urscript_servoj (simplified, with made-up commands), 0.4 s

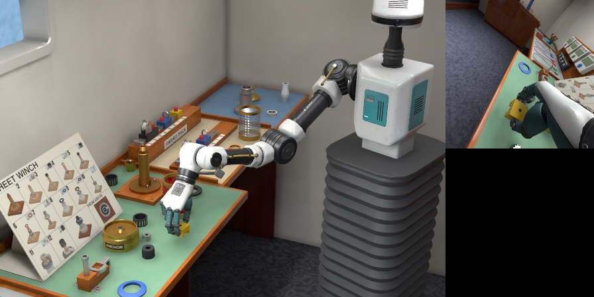R joints 54 6 53 14 -70 -17, 698 -258 65, 1 0 -100, 97 23 1, 32, tips 15 22 124, 24 69 125, 7 69 125, -10 40 60, -21 40 54. Torso joints 364. Base. Camera 1836 1018 1113, -65 -63 -42, -70 72 0
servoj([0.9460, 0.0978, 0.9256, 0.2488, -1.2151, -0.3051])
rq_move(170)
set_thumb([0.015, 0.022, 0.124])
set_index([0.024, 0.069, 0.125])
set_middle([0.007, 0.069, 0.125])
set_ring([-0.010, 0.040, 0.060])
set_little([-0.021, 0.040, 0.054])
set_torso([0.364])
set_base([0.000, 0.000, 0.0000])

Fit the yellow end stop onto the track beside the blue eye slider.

servoj([0.7865, 0.1736, 1.4146, 0.2256, -1.5280, -0.1088])
rq_move(209)
set_thumb([0.018, 0.054, 0.113])
set_index([0.022, 0.053, 0.120])
set_middle([0.006, 0.054, 0.119])
set_ring([-0.010, 0.041, 0.058])
set_little([-0.021, 0.041, 0.053])
set_base([0.000, 0.000, 0.0001])
